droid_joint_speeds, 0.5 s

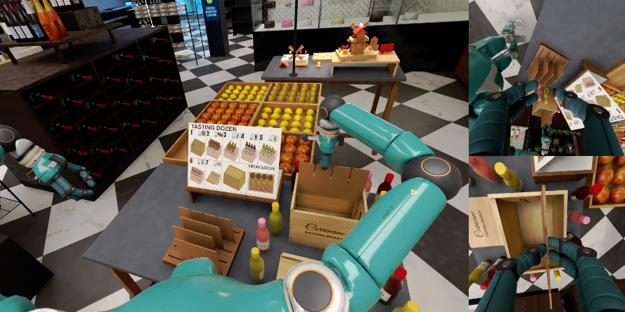R joints 99 88 -83 86 102 -90 44, 477 -451 324, 7 -5 -100, 90 -42 9, 0, tips 0 -7 144, 12 7 146, -12 7 146. L joints 114 91 -90 87 -42 89 23, 435 316 427, 1 -49 -87, 100 1 1, 26, tips 0 22 146, 12 -21 147, -12 -21 147. Torso joints 485. Base. Camera -132 -125 902, 79 -2 -61, -11 -99 -11

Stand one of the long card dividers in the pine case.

[-0.22, -0.02, -0.18, 0.13, -0.07, 0.41, 0.06, 1.00, 0.000, 0.000, 0.000, 0.000, 0.000, 0.000, 0.000, 0.000, 0.000, 0.00, 0.00, 0.00, 0.00, 0.00, 0.00, 0.00, 0.79, 0.000, 0.000, 0.000, 0.000, 0.000, 0.000, 0.000, 0.000, 0.000, 0.001, 0.000, 0.000, 0.000]
